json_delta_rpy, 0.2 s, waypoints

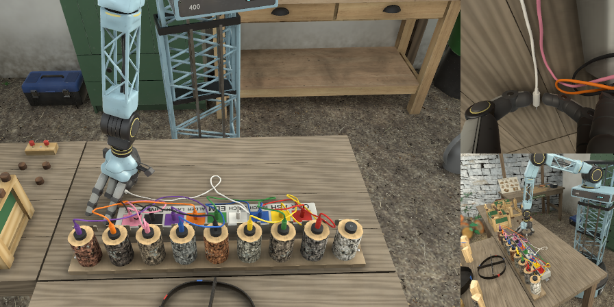R 521 -392 805, -3 -15 -99, 75 -65 8, 16, tips 0 -21 157, 30 123 158, 0 19 160, -30 124 157. Camera 1418 -291 1751, -70 19 -69, 28 96 -1

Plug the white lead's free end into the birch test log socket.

{"arm": {"position": {"x": 0.1, "y": -0.1, "z": -1.2}, "rotation": {"roll": 0.0, "pitch": 0.1, "yaw": 0.0}, "grip": 0.04, "thumb": {"thumb_x": 0.0, "thumb_y": 5.0, "thumb_z": 0.0}, "index": {"index_x": 0.0, "index_y": 2.5, "index_z": -2.5}, "middle": {"middle_x": 0.0, "middle_y": -4.9, "middle_z": 0.0}, "ring": {"ring_x": 0.0, "ring_y": 0.1, "ring_z": -0.1}}}
